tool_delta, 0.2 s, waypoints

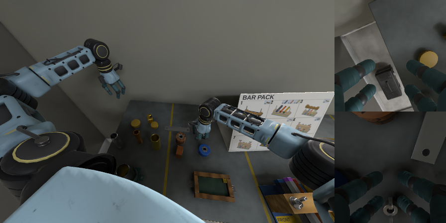R 174 558 304, 0 100 0, -15 0 99, 17, tips 18 -17 131, 19 17 131, -19 17 131, -19 -17 131. L -277 400 472, 0 100 0, 88 0 -48, 38, tips 19 27 131, 19 -26 131, -19 -27 131, -19 27 132. Base. Head 29 50. Camera 580, 0 76 64, 100 0 0

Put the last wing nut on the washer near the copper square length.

R500500490500500500501t500500501i500500500m500501500r500500500 L500500500501499500501t500500500i500500500m500500500r500500500 B500501500
